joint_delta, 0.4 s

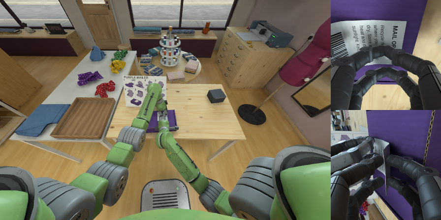R joints -37 -24 33 95 126 71 23, 525 -18 107, 82 0 -57, -57 0 -82, 3, tips 18 -10 146, 18 9 147, -18 8 147, -18 -10 146. L joints -18 26 36 37 51 -115 -122, 601 -34 93, 1 -24 -97, 100 0 1, 0, tips 18 2 145, 18 -7 145, -18 -3 145, -18 6 145. Torso joints 740. Base. Camera 105 -6 780, 61 -4 -79, -7 -100 0

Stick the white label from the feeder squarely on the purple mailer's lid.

R480470504529486515510515t500493500i500509500m500511500r500494500 L502500492498500508493501t500472480i500542469m500541468r500459468 B500500500
